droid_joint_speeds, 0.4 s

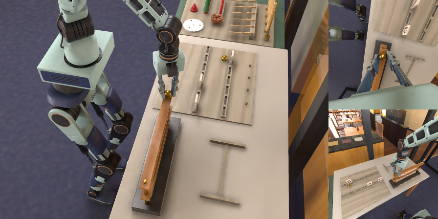R joints 47 15 35 123 -11 46 56, 396 -104 208, 0 1 -100, 88 48 0, 27. Torso joints 415. Base. Camera 565 -934 1145, -14 62 -77, 98 22 0

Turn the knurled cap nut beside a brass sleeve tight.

[-0.27, -0.06, -0.31, 0.03, 0.12, -0.03, 1.98, 1.00, 0.000, 0.000, 0.000, 0.000]
